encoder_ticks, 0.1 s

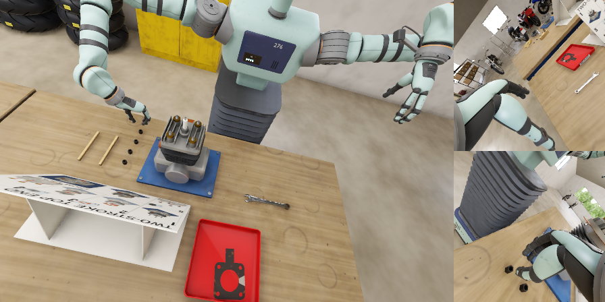R joints 77 97 -99 99 -56 71 50, 376 -396 67, 0 0 -100, -19 98 0, 21, tips 13 22 105, 20 56 105, 5 56 105. L joints 135 112 -88 127 -111 100 -167, 391 328 397, 0 0 -100, -100 0 0, 81, tips 13 10 103, 18 -89 104, 3 -90 105. Torso joints 213. Base. Camera 871 -115 665, -60 8 -79, -14 97 20
2920,3148,925,3170,1406,2859,2614,21,13,22,105,20,56,105,5,56,105,3583,3323,1042,3494,784,3180,153,81,13,10,103,18,-89,104,3,-90,105,213,0,0,2048

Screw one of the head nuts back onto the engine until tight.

2873,3104,921,3140,1430,2808,2589,21,13,22,105,20,56,105,5,55,105,3583,3324,1042,3494,784,3181,153,81,13,10,103,18,-89,104,3,-90,105,213,0,0,2048
